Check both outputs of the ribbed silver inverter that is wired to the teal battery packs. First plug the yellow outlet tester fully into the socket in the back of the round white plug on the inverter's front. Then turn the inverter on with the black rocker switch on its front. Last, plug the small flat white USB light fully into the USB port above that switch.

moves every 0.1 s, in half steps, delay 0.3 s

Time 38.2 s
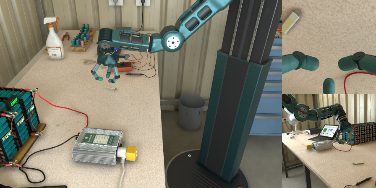C532 R456646517487599498497497400033t500475637i521512636m479512636e529589503

R493510543507448495500
R492510542507448495500
R492510542505450496500
R492512542505450496500
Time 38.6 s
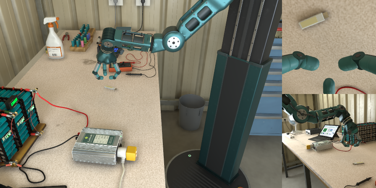C532 R454648528492600499539502408033t500475637i521512636m479512636e531591507

R494512541505450496500
R494512539503448497500
R493512537502450495500
R494510534502454495500
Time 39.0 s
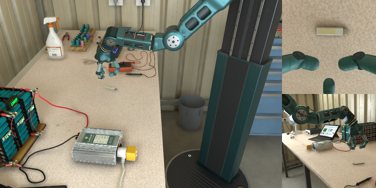C532 R452651536496600500570503428033t500475637i521512636m479512636e532591513

R496508527501460497500
R497506520501472497500
R499504513501482497500
hold
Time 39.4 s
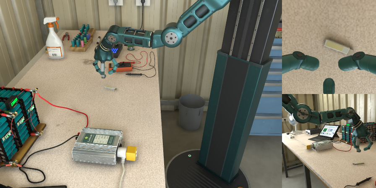C532 R451652542499600500587501451033t500475637i521512636m479512636e531590518

hold
R500500500
hold
R500502500
